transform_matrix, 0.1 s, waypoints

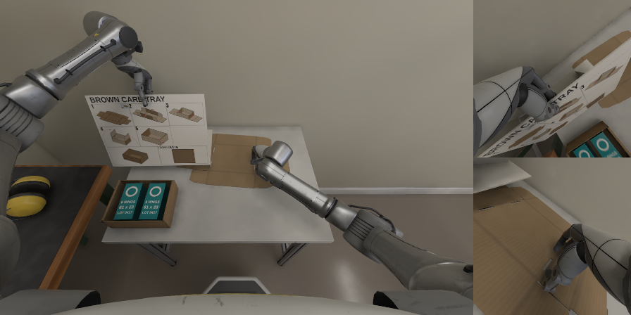R 649 -83 8, -3 14 -99, 98 18 -1, 29, tips 15 21 122, 16 85 124, 6 47 80, -11 43 71. L 720 330 300, -50 -4 -87, -86 9 50, 0, tips 17 -39 133, 25 -53 135, 6 -52 134, -11 -49 130. Base. Head 0 52. Camera 131 3 732, 61 0 -79, 0 -100 0
right matrix: -0.178 0.983 -0.034 0.649 0.974 0.181 0.135 -0.083 0.139 -0.009 -0.990 0.008; gripper: 0.029; thumb: 0.015 0.021 0.122; index: 0.016 0.085 0.124; middle: 0.006 0.047 0.080; ring: -0.011 0.043 0.071
left matrix: -0.061 -0.864 -0.500 0.720 -0.995 0.093 -0.039 0.330 0.080 0.495 -0.865 0.300; gripper: 0.000; thumb: 0.017 -0.039 0.133; index: 0.025 -0.053 0.135; middle: 0.006 -0.052 0.134; ring: -0.011 -0.049 0.130
base: 0.000 0.000 0.000
head: 0.002 0.908

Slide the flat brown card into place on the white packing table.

right matrix: -0.171 0.983 -0.061 0.611 0.975 0.178 0.131 -0.110 0.140 -0.037 -0.989 0.001; gripper: 0.027; thumb: 0.015 0.021 0.123; index: 0.016 0.080 0.124
left matrix: -0.054 -0.862 -0.503 0.720 -0.996 0.082 -0.034 0.330 0.071 0.499 -0.863 0.301; thumb: 0.014 -0.069 0.120; index: 0.020 -0.035 0.127; middle: 0.006 -0.048 0.132; ring: -0.011 -0.046 0.128
base: 0.001 0.000 0.000
head: 0.009 0.908
